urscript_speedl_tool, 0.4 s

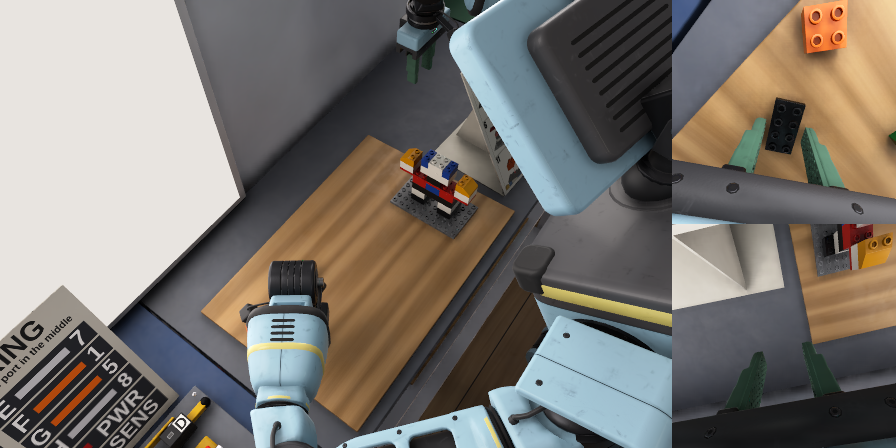R 124 804 904, 0 100 0, -63 0 -78, 41. L -109 986 409, 1 100 -1, 6 1 100, 41. Base. Camera 1741, -5 83 55, 100 6 0

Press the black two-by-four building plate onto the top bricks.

speedl(in_tool([0.000, 0.000, 0.000, 0.00, 0.00, 0.00]), a=5) # right
rq_move(161) # right
speedl(in_tool([0.000, 0.001, 0.017, 0.00, 0.00, 0.00]), a=5) # left
rq_move(161) # left
set_base([0.000, 0.000, 0.000])
